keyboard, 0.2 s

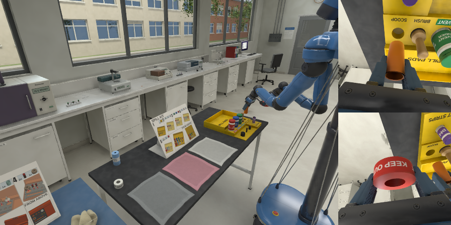R 888 648 1680, -37 85 38, -71 0 -70, 75. L 698 684 1660, -26 91 31, -77 0 -64, 33. Base. Camera 832, -1 39 92, 100 3 0

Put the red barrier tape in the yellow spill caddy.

R> x6 L> a3 f32 w3 x7
